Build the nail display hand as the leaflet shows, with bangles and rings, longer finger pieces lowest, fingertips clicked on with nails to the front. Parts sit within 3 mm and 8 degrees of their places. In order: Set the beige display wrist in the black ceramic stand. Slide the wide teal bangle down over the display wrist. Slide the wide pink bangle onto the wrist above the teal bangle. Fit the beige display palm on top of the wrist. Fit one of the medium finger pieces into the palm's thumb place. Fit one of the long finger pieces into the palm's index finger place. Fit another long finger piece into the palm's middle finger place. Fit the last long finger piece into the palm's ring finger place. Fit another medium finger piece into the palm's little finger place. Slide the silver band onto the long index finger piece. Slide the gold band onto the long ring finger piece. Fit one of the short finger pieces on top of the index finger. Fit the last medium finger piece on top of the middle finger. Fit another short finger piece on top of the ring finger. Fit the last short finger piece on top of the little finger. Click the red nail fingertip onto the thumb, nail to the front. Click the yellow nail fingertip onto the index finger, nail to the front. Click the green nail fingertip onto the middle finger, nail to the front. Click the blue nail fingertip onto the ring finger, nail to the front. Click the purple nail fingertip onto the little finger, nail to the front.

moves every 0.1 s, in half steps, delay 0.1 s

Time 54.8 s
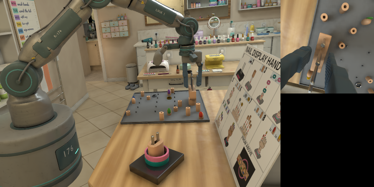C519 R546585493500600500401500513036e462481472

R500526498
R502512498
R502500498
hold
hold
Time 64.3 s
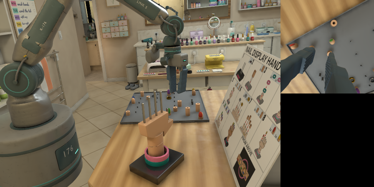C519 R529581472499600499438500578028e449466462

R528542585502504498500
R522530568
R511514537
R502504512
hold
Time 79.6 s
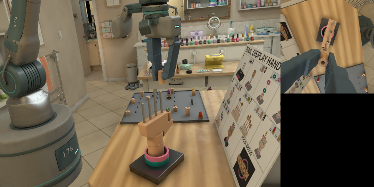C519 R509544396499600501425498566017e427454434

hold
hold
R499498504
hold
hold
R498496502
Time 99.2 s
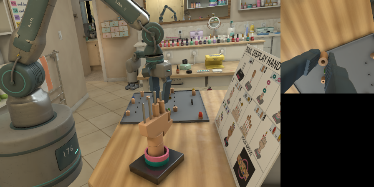C519 R510580448501600501431500572017e435456451

R489410421
R489414419498496502500
R486418415498496502500
R486422413498496500500
R485426409498496500500
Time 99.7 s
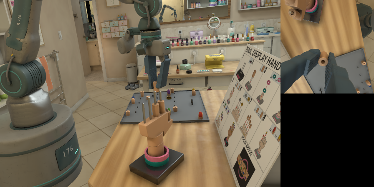C519 R507558428500600501428499570017e424451445

R484432403498496500500
R484442399500496502500
R483460393500496502500
R483476391
R485496407498498500500
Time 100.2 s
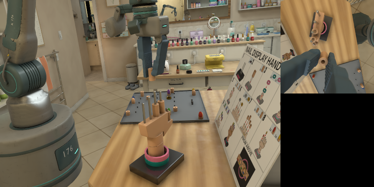C519 R503543403499600502426498567017e420451438

R488510429
R493512463
R496504486
hold
R499498504
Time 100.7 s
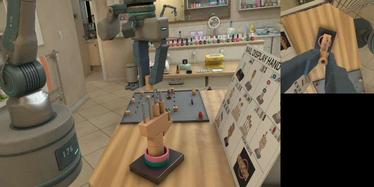C519 R501544387499600502425498566017e422453432

hold
hold
R501498504
R501498506
hold
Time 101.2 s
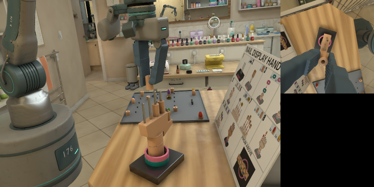C519 R501544388499600501425498566017e423453432

hold
hold
R491506495
R487514492
R489520493
R494520499
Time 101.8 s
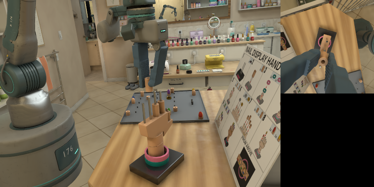C519 R500545387499600501425498566017e422453432

R498518500
R498514502
hold
R498500502
hold
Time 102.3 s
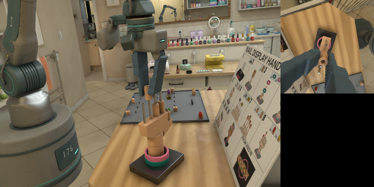C519 R500550386499600501425498566017e423453431

hold
R498514502
R498532502
R498548502
R498550502
R496544503
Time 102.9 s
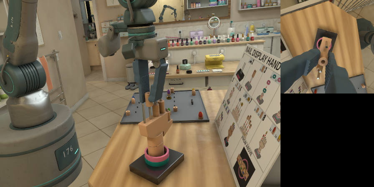C519 R500556386499600501425498566017e425454430

R496532503
R496518503
R498508502500498500510
R498502502500498500507
hold
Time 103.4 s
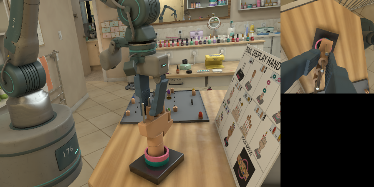C519 R500564386499600501425498566017e428456429

hold
hold
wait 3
R496494503
R496486503
R496460503
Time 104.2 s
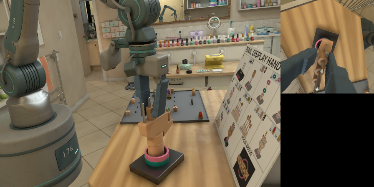C519 R500564386499600501425498566024e428456429

R497432505
R498406514498498500500
R497404533500494500504
R497434565500488500500
R493476598500482500500
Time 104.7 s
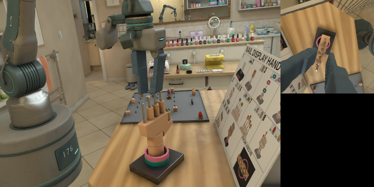C519 R499547389499600501424499564026e421452433

R492508614500478500500
R492522616500478500500
R492532614500476500500
R491536612502476500500
R491540610502474500500
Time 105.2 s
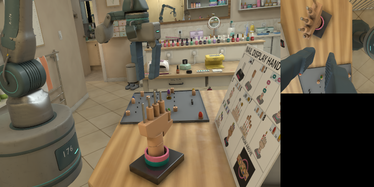C519 R498548416499600499413500550028e415448444

R491540610502474500500
R491542610502472500500
R491544608502472500500
R491544608502470500500
R493544608502470500500
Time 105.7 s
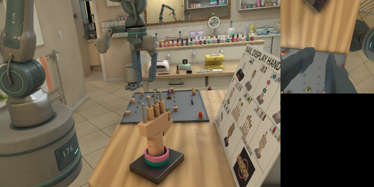C519 R496559443499600499404499528028e414448451

R493544608502470500500
R493544608502470500500
R491544608502472500500
R491542608502472500500
R491542608502472500500
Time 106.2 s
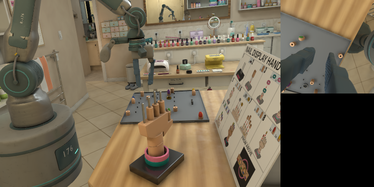C519 R495570471499600499400499502028e420450459

R493542608504472499500
R493540608504472499500
R493538608502474500500
R491536610502476500500
R491536610504478499500
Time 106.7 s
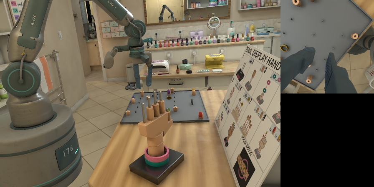C519 R493581499500600499402499478028e427454471

R493532610504478499500
R493528608502480500500
R493522598502484500500
R495516577502488500500
R496508543
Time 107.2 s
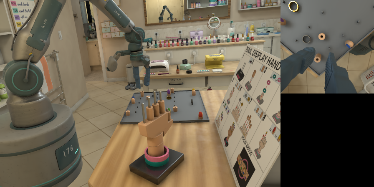C519 R491589526500600499408499461028e433462486

hold
hold
R500496498
R498500500
R497518496
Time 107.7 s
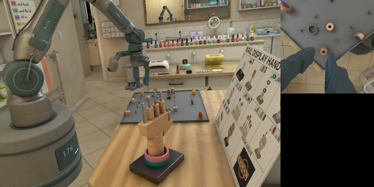C519 R491590532500600499409500458028e434463489

R497540492
R499550494
R497544496
R498528500
R500512500
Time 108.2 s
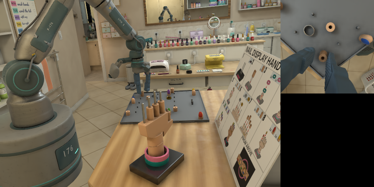C519 R491600531499600499409499458028e438467492

hold
R500498498
R498498498502500498472
hold
R498496498500500500500
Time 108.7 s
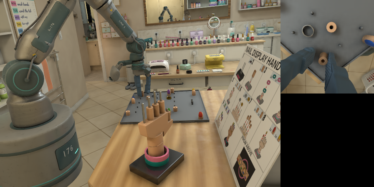C519 R491602531500600500409500458028e439468492

hold
R498498500
hold
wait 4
R495496495
hold
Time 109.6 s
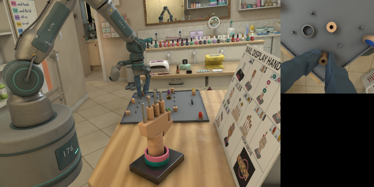C519 R491602532500600500409500459016e439468493

hold
hold
R499468492
R499440482500504500500
R499424452500510500500
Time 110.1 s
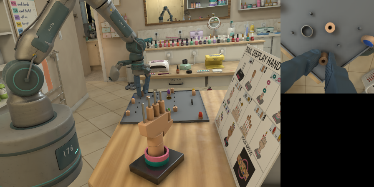C519 R491600531500600500409500458016e438467491

R499430423500514500500
R503436405500518500500
R502440401498520500500
R502446399498522500500
R502450397498522500500
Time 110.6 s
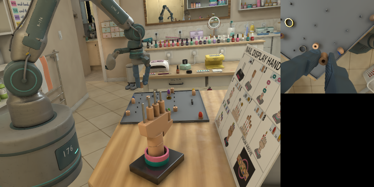C519 R492583512500600501404500470016e429456477

R501452393498524500500
R501454393498526500500
R503454393498526500500
R503456393498526500500
R503456391498526500500
